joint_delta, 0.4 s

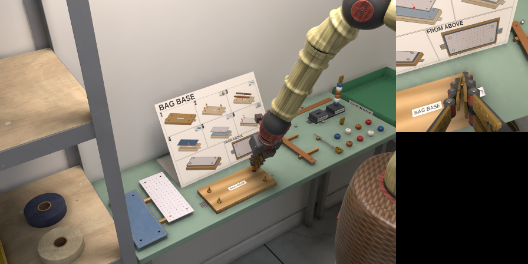R joints 0 -6 77 87 -93 18 -51, 528 -81 61, 37 -30 -88, -63 -77 0, 2. Torso joints 338. Base. Camera 42 965 975, 47 -68 -57, -84 -54 -4

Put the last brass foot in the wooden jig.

R500502517484490500510498 B500500500
